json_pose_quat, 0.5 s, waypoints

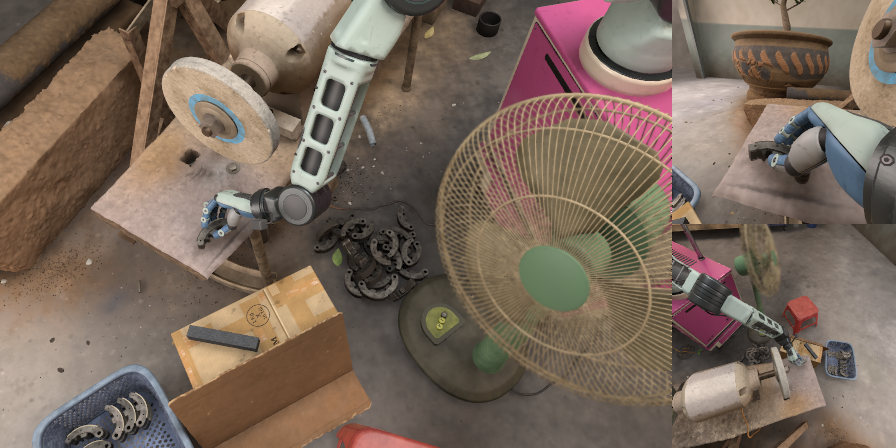R 1117 -7 428, 66 19 -73, 50 -83 24, 17, tips 13 24 104, 18 52 105, 4 56 106, -11 52 102, -23 49 92. Camera 1014 559 1362, -13 -48 -87, -97 24 1
{"arm": {"position": [1.117, -0.007, 0.428], "rotation": [0.015, 0.883, 0.290, 0.368], "gripper": 0.017, "thumb": [0.013, 0.024, 0.104], "index": [0.018, 0.052, 0.105], "middle": [0.004, 0.056, 0.106], "ring": [-0.011, 0.052, 0.102], "little": [-0.023, 0.049, 0.092]}}

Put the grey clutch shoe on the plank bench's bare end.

{"arm": {"position": [1.132, -0.028, 0.408], "rotation": [0.016, 0.884, 0.288, 0.368], "gripper": 0.003, "thumb": [0.014, 0.041, 0.099], "index": [0.017, 0.042, 0.102], "middle": [0.004, 0.049, 0.103], "ring": [-0.010, 0.050, 0.102]}}
